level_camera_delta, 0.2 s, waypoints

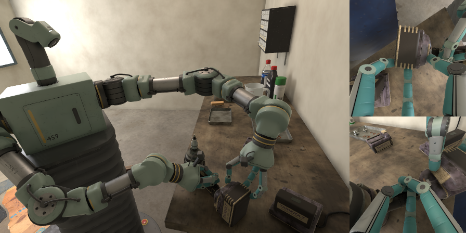R 86 516 483, 81 54 23, -7 48 -88, 9, tips 0 1 142, 7 -18 142, 17 0 138. L 173 485 424, -31 94 -15, -91 -25 32, 46, tips 0 53 147, 31 -20 146, 2 1 140. Camera 596, -5 45 89, 99 11 0

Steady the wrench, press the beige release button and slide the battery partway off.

R496523498501500504533t500520486i462501473m512483481 L498501499500500500499t500502500i501499500m498499500
